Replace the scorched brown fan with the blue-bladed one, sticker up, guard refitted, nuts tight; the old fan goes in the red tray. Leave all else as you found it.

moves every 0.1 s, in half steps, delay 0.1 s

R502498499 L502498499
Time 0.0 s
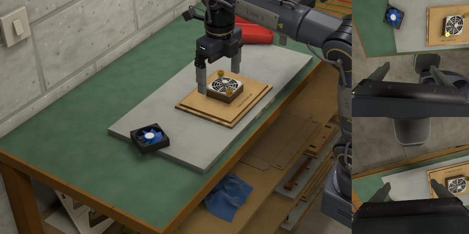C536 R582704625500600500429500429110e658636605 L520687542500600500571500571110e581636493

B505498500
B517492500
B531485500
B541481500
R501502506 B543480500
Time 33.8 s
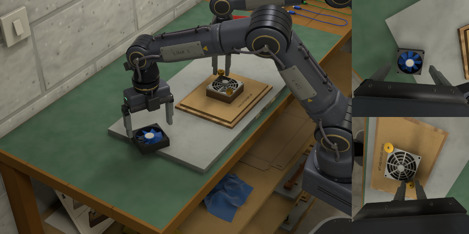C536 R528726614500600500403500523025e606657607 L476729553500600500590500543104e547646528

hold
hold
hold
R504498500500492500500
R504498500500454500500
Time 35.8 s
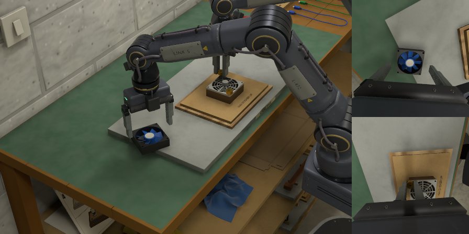C536 R528726614500600500589500453018e606660623 L476729553500600500590500543104e547646528

R505498502501384502500
R504498500500382500500
R504498500500382500500
R504498500500384500500
R504498500500382500500
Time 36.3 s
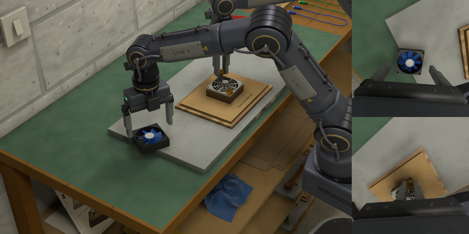C536 R528726614500600500586500552018e605663628 L476729553500600500590500543104e547646528

R503498501500392500500
R503496501500430500500
R504490500500472500500
hold
hold
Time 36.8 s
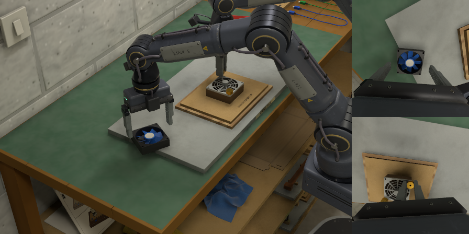C536 R528725614500600500539500592018e605664631 L476729553500600500590500543104e547646528

R503498501
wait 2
R503490501500518500500
R504480502500538500500
R509476511501566502500
R515480522500590500500
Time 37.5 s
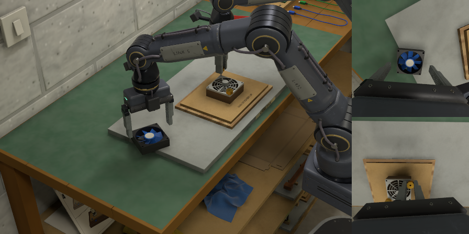C536 R528723615500600500555500584018e605664630 L476729553500600500590500543104e547646528

R521488537500602500500
R525494548500606500500
R523506544500606500500
R517516530500604500500
R510530513500602500500
